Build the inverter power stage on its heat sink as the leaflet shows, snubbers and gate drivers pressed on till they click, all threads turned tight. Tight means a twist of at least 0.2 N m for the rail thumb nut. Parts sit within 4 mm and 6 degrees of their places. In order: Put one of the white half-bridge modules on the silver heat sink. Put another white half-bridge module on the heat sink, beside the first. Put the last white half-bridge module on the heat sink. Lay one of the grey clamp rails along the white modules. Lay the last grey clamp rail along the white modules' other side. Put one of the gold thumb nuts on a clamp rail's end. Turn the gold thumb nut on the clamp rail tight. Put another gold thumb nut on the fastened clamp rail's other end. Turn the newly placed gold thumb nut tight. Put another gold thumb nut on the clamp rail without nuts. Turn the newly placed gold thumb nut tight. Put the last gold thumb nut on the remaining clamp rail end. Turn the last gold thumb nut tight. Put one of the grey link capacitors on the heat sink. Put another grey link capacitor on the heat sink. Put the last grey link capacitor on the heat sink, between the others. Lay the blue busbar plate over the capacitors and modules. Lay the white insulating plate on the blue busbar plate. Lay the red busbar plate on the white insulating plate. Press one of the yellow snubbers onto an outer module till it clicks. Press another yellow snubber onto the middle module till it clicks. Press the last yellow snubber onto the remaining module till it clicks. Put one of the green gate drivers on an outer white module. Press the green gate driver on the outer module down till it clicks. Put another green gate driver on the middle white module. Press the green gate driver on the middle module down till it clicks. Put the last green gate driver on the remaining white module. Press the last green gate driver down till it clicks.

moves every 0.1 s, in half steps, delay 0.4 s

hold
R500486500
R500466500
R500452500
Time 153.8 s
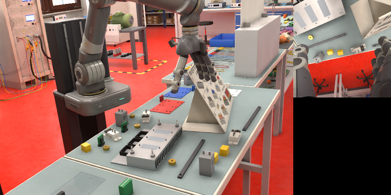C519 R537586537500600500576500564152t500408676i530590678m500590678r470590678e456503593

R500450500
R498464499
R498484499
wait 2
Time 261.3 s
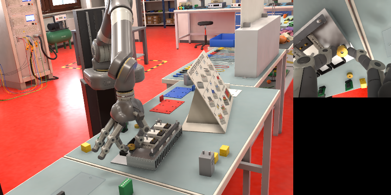C519 R476629502500600500411500454020t500477675i530619662m500520677r470619662e472513589

R502500501500610500500i500492505m500479492r500492505
R500498500500612500500i500492505r500492504
R502498501500614500500i500492505r500492504
R502500501500614500500
R502498501500598500500t500509497i500498501m500486495
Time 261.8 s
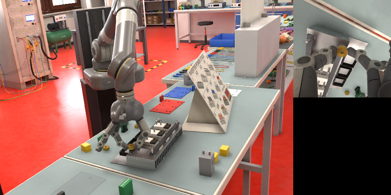C519 R476629502500600500408500538019t500478675i530607670m500520677r470607670e481516591

R502498501500552500500t500502499i500503498m500497499r500502499
R502498501500496500500t500499500m500501500r500504498
R500500500500438500500t500498500i500503498m500502500
R500500500500400500500t500497500m500503500
R500500500500386500500
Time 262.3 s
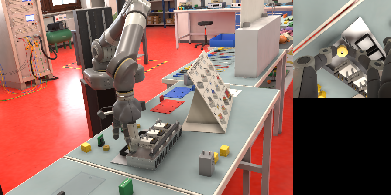C519 R476629502500600500472500596020t500477675i530601674m500521677r470599674e490521592

R500500500500386500500t500498500m500502500
R500498500500388500500t500498500i500506496r500506496
R499498502500388500500t500504500i500521485m500496500r500522485
R497500501501388498500m500496500
R500500500501416498500
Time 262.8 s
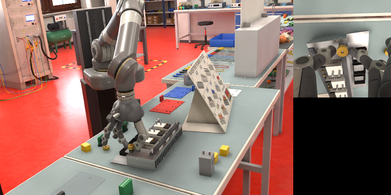C519 R477629502500600500409500541028t500474676i530603672m500525678r470603672e482516591

R501500498500502500500i500503497m500496499r500503497
R502500501500578500500t500508497i500496504m500488496r500499501
R502500501500606500500t500513495i500492506m500480492r500495504
R500500500500612500500t500513495i500492506m500478491r500492506
R500498500500612500500t500514495i500492506m500478492r500491507
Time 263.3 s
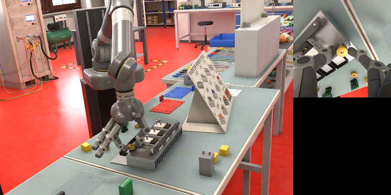C519 R476629502500600500404500472023t500476676i530623658m500522678r470622659e475514589

R500498500499612502500i500492505r500492506
R500498500499614502500i500492505r500492505
R500498500500606500500t500510496i500495503m500484494r500496502
R500498500500562500500t500503499i500502499m500494498r500503498
R500498500500508500500t500499500i500505497m500501500r500506496
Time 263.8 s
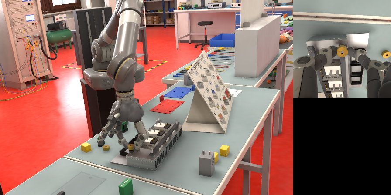C519 R476629502500600500429500571019t500478675i530612667m500520677r470612667e485518591

R500500500500450500500t500498500i500505497m500502500
R500500500500406500500t500497500m500503500
R499498502500388500500t500497500m500503500
R499500502500386500500t500497500
R500500500500388500500i500501499r500501500
